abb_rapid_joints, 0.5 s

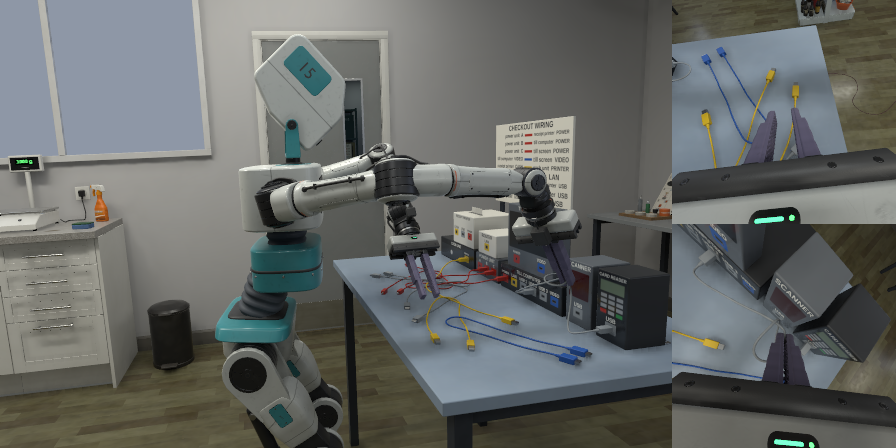R joints 103 35 -110 56 -74 58 -27, 710 -290 133, 43 15 -89, 67 -71 21, 3. L joints 108 3 -120 102 -106 18 39, 410 -197 85, 16 -69 -71, -97 -23 0, 25. Torso joints 324. Base. Camera 192 -1325 444, -1 99 -15, 100 0 -5
T_ROB_R: MoveAbsJ [103.1,35.3,-110.5,56.5,-74.0,58.4,-27.4], vmax, fine, tool0;
T_ROB_R: g_MoveTo 2.9;
T_ROB_L: MoveAbsJ [108.3,3.2,-119.5,101.7,-106.4,18.0,39.0], vmax, fine, tool0;
T_ROB_L: g_MoveTo 24.8;
Set_torso [324.0];
Set_base [0.0,0.0,0.0];

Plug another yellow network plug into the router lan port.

T_ROB_R: MoveAbsJ [103.2,35.4,-110.4,56.6,-74.0,58.4,-27.4], vmax, fine, tool0;
T_ROB_R: g_MoveTo 0.0;
T_ROB_L: MoveAbsJ [100.0,-3.3,-118.2,90.8,-86.3,16.8,9.2], vmax, fine, tool0;
Set_torso [323.0];
